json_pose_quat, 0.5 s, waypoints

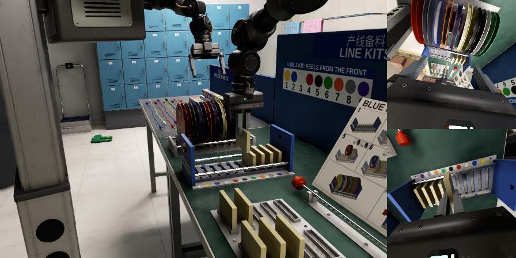R 447 -107 143, 0 0 -100, -97 24 0, 10. L 524 216 292, -12 -48 -87, 97 -24 0, 110. Base. Camera -99 -819 413, 45 85 -28, 88 -47 -3
{"right": {"position": [0.447, -0.107, 0.143], "rotation": [0.002, 0.617, -0.787, 0.000], "gripper": 0.010}, "left": {"position": [0.524, 0.216, 0.292], "rotation": [0.159, 0.761, 0.596, -0.203], "gripper": 0.110}, "base": [0.000, 0.000, 0.000]}

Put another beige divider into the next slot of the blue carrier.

{"right": {"position": [0.464, -0.075, 0.085], "rotation": [-0.001, 0.617, -0.787, 0.001], "gripper": 0.000}, "left": {"position": [0.523, 0.216, 0.292]}}
